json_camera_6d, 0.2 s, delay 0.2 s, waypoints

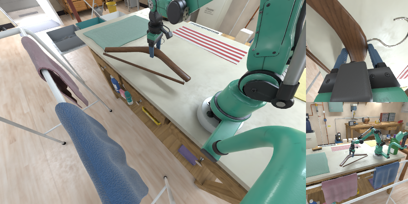R 10 -246 492, 0 42 91, 52 -78 36, 51. Camera 372, 0 -53 -85
{"arm": {"position": [0.010, -0.246, 0.492], "rotation": [-0.857, -0.468, 0.217, 0.515, -0.778, 0.360], "gripper": 0.051}}

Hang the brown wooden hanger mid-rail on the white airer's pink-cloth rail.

{"arm": {"position": [-0.014, -0.237, 0.459], "rotation": [-0.945, -0.326, 0.027, 0.324, -0.922, 0.212], "gripper": 0.041}}
